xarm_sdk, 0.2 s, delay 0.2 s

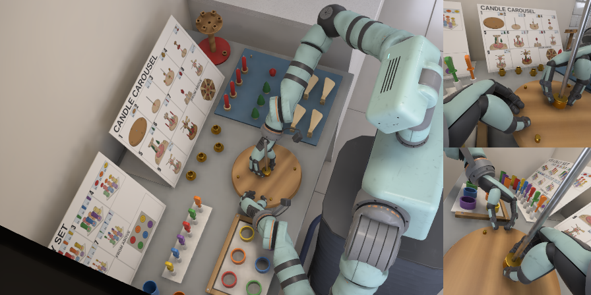R 364 -8 841, -28 23 -93, 66 75 -1, 20, tips 12 22 104, 18 54 106, 3 54 106. L 361 78 839, 0 -70 -72, -100 0 -1, 16, tips 13 -25 105, 18 -54 105, 4 -52 105. Base. Camera 105 699 2453, 23 -41 -89, -93 -35 -8
right.set_servo_cartesian([363.5, -7.6, 840.8, -179.1, -21.2, 138.1])
right.set_gripper_position(209)
right.move_thumb(11.6, 21.5, 104.5)
right.move_index(18.4, 54.1, 106.1)
right.move_middle(2.6, 53.9, 105.9)
left.set_servo_cartesian([360.8, 78.1, 839.0, -179.5, -44.2, -90.5])
left.set_gripper_position(165)
left.move_thumb(12.7, -24.8, 104.8)
left.move_index(17.7, -53.6, 105.3)
left.move_middle(3.6, -52.5, 105.1)
base.move(0.0, 0.0, 0.0)

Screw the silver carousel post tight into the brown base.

right.set_servo_cartesian([363.7, -9.1, 839.4, -179.3, -20.9, 88.1])
right.set_gripper_position(53)
right.move_thumb(15.4, 33.7, 101.4)
right.move_index(17.2, 41.8, 102.2)
right.move_middle(3.2, 47.5, 103.7)
left.set_servo_cartesian([359.5, 77.4, 834.8, -180.1, -44.0, -90.0])
left.set_gripper_position(199)
left.move_thumb(12.8, -24.8, 104.8)
left.move_index(17.7, -53.1, 105.8)
left.move_middle(1.6, -59.1, 107.3)
base.move(0.1, -0.1, 0.0)
